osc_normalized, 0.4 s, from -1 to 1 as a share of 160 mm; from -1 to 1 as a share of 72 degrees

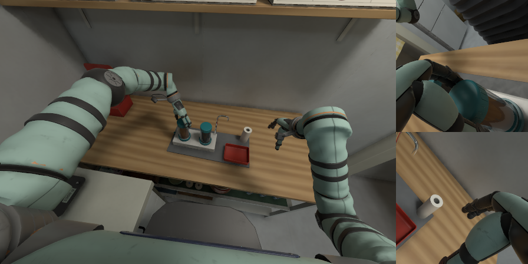R 414 -249 254, 0 0 -100, 100 0 0, 81, tips 13 -10 103, 18 89 104, 3 90 105. L 524 136 169, 1 -1 -100, 64 77 0, 68, tips 13 1 105, 17 -79 105, 4 -80 105. Base. Head 6 50. Camera 90 8 666, 61 7 -79, 10 -99 0

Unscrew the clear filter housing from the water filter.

[-0.002, -0.005, -0.001, 0.000, 0.000, 0.000, -1.00, 0.000, 0.000, 0.000, 0.000, 0.000, 0.000, 0.000, 0.000, 0.000, -0.001, -0.009, 0.004, 0.004, -0.001, -0.031, -0.70, 0.000, 0.000, 0.000, 0.000, 0.000, 0.000, 0.000, 0.000, 0.000, 0.000, 0.000, 0.000, 0.000, 0.000]
